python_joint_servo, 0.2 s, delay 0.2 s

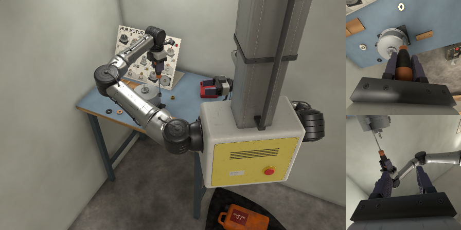R joints 47 27 -56 111 110 -33 -48, 452 63 1008, -3 100 0, -100 -3 0, 56. L joints 104 47 -93 90 100 -97 163, 564 285 1070, 0 0 -100, -87 -49 0, 29. Torso joints 272. Base. Camera -668 272 1922, 72 -3 -69, -8 -100 -4
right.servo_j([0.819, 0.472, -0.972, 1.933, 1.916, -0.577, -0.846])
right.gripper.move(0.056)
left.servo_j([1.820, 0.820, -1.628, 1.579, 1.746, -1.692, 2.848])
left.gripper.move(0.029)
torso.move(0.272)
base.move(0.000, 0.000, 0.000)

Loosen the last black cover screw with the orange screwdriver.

right.servo_j([0.818, 0.472, -0.972, 1.933, 1.917, -0.577, -0.846])
left.servo_j([1.818, 0.822, -1.610, 1.584, 1.743, -1.708, 2.292])
left.gripper.move(0.023)
